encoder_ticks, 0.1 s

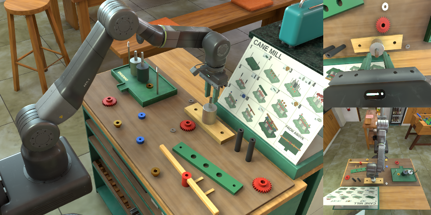R joints 4 51 55 0 74 -4, 691 -115 153, 0 0 -100, 0 100 0, 34. Torso joints 472. Base. Camera -90 -961 1019, 43 65 -63, 84 -54 1
2099,2628,2668,2048,2893,1998,34,472,0,0,2048

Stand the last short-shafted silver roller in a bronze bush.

2099,2648,2691,2048,2851,1997,34,472,0,0,2048
